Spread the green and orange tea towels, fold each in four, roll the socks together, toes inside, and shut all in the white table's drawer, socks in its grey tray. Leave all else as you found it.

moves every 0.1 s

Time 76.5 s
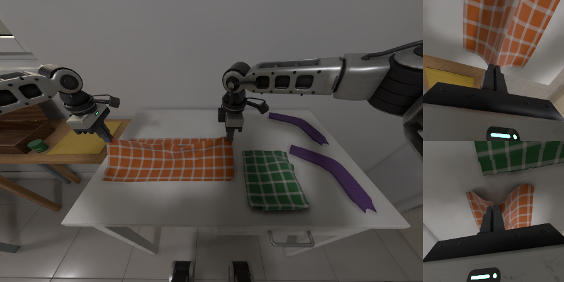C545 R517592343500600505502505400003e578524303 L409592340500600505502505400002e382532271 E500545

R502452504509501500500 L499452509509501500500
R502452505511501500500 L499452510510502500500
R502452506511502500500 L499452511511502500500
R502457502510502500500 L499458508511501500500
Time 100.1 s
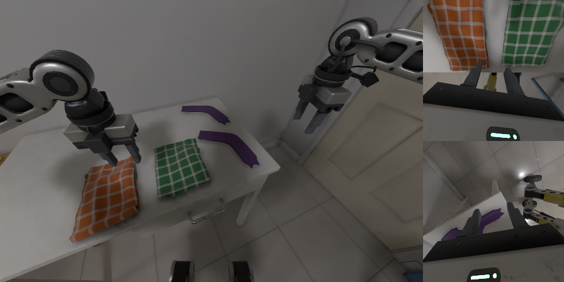C545 R571571335500600500508500400058e614526279 L445578306500600500599500516049e384543273 E500545

B521501574
L499500500 B521502573
B520502569
B518501562
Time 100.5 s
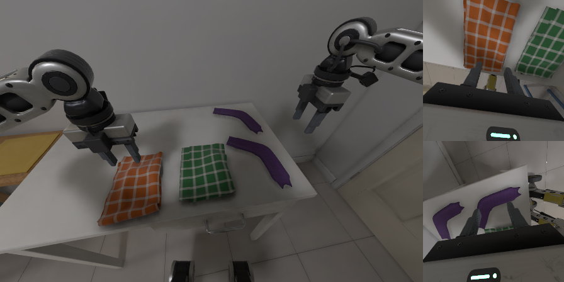C545 R571571335500600500508500400058e614526279 L445578306500600500599500517049e384543273 E500545

B514500553
B511500542
R501499499 B508500529
R501500499 L501500500 B504500514
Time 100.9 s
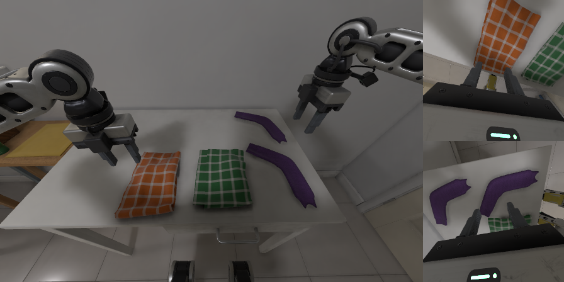C545 R571571335501600500508500400058e614526279 L445578306500600500599500516049e384543273 E500545

R502500499
hold
hold
L500500501
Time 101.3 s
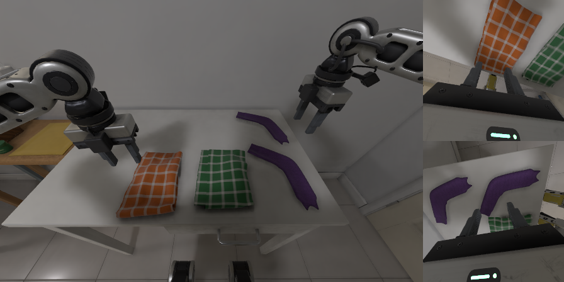C545 R571571335500600500508500400058e614526279 L445578306500600500599500516049e384543273 E500545

hold
hold
R501503502
R505516512500498500500
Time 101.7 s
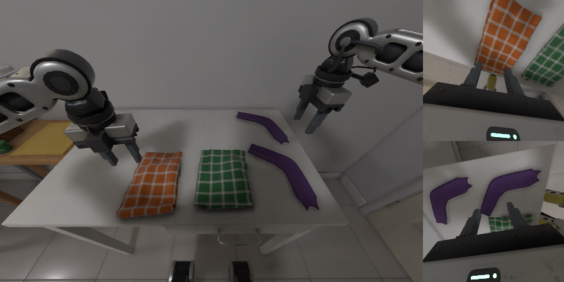C545 R571572336500600500509500400058e614526279 L445578306500600500599500516049e384543273 E500545

R510530524500495500500
R513537529500494500500
R513537529500495500497
R512537529500495500500
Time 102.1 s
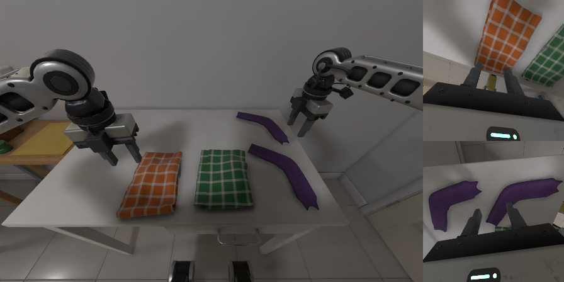C545 R577587348500600499516499401055e610532284 L445578306500600500599500516049e384543273 E500545

R512538530501494500500
R513538530501494500500
R512535527501495500500
R507521517
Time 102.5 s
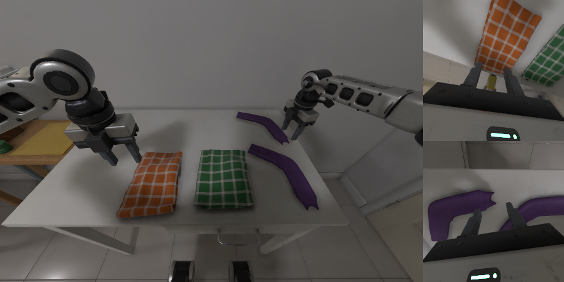C545 R581602359500600500523500403055e602539290 L445578306500600500599500516049e384543273 E500545

R502507506
hold
hold
R501517501
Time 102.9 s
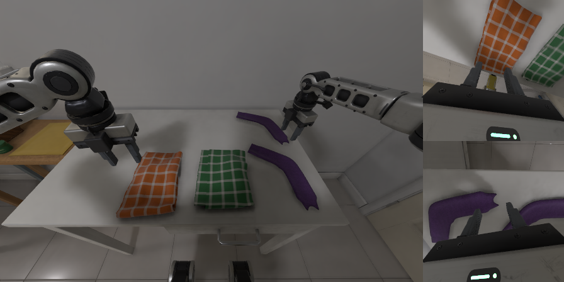C545 R582603360500600500524500403055e601540291 L445578306500600500599500516049e384543273 E500545

R500532501500499500500
R500529500
R500517500500500500500
R500510500
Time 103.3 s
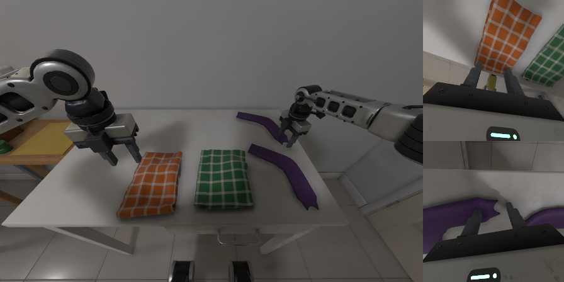C545 R582614361500600500525500403055e599545292 L445578306500600500599500516049e384543273 E500545

R500509500500500500486
R499506503
R499506504499500499485
R498506506
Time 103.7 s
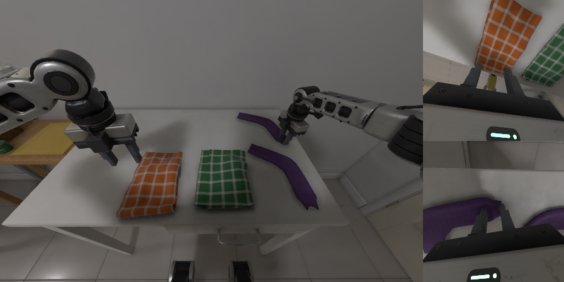C545 R581615363500600501525501403027e598545293 L445578306500600500599500516049e384543273 E500545

R498506506499500500490
R498506507499500500490
R498506507499500500492
R498506507499500500492
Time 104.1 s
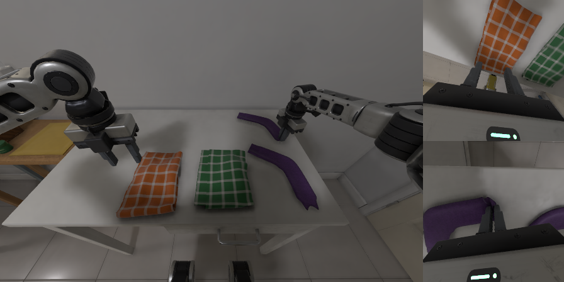C545 R581615366500600501524501403006e593546296 L445578306500600500599500516049e384543273 E500545

R499506505499500500495
R499506504
hold
hold
hold
